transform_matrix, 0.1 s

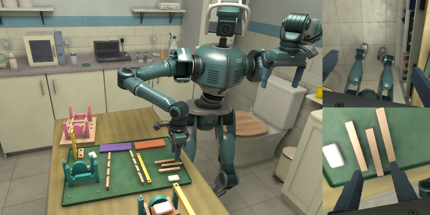R 430 -291 74, 0 0 -100, -99 -10 0, 41. L 477 62 406, 0 0 -100, 0 -100 0, 110. Base. Camera 1202 -458 691, -88 11 -45, 11 99 4
right matrix: 0.103 -0.995 0.000 0.430 -0.995 -0.103 -0.002 -0.291 0.002 0.000 -1.000 0.074; gripper: 0.041
left matrix: 1.000 0.000 0.000 0.477 0.000 -1.000 0.000 0.062 0.000 0.000 -1.000 0.406; gripper: 0.110
base: 0.000 0.000 0.000

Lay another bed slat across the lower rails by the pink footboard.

right matrix: 0.103 -0.995 0.001 0.430 -0.995 -0.103 -0.001 -0.291 0.001 0.000 -1.000 0.070; gripper: 0.035
